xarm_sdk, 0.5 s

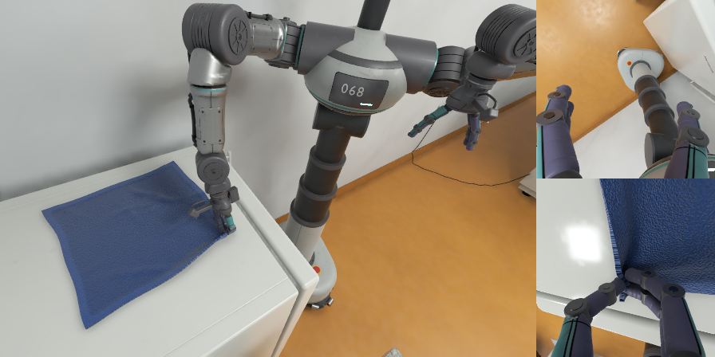R 348 -218 26, 18 22 -96, -61 -74 -28, 0, tips 0 -5 94, 8 5 95, -8 5 95. L 225 149 285, 0 0 -100, 0 -100 0, 83, tips 0 50 96, 8 -49 97, -8 -49 97. Camera 674 -106 537, -71 -8 -70, -20 98 9
right.set_servo_cartesian([348.3, -218.2, 26.0, -163.6, 0.1, -39.6])
right.set_gripper_position(0)
right.move_thumb(0.0, -4.8, 94.0)
right.move_index(7.6, 5.3, 95.3)
right.move_middle(-7.6, 4.9, 95.1)
left.set_servo_cartesian([225.0, 149.3, 285.2, -180.0, 0.0, -0.1])
left.set_gripper_position(850)
left.move_thumb(0.0, 50.0, 96.0)
left.move_index(7.6, -49.3, 96.7)
left.move_middle(-7.6, -49.3, 96.7)

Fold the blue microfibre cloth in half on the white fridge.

right.set_servo_cartesian([345.1, -188.3, 29.4, -163.6, 0.1, -39.6])
right.set_gripper_position(2)
right.move_thumb(0.0, 2.2, 91.0)
right.move_index(7.6, -0.3, 93.2)
right.move_middle(-7.6, -0.2, 93.0)
left.set_servo_cartesian([225.0, 149.4, 285.1, -180.0, 0.0, -0.1])
